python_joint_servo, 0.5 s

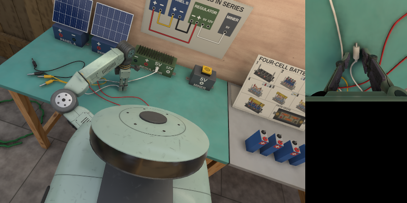R joints -69 106 71 102 70 104 31, 675 117 979, 0 0 -100, -94 -35 0, 34. Torso joints 595. Base. Camera -64 53 1761, 64 -12 -76, 7 -98 21
arm.servo_j([-1.197, 1.857, 1.246, 1.775, 1.216, 1.814, 0.545])
arm.gripper.move(0.034)
torso.move(0.595)
base.move(0.000, 0.000, 0.000)

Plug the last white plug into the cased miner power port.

arm.servo_j([-1.193, 1.856, 1.248, 1.767, 1.210, 1.819, 0.548])
arm.gripper.move(0.000)
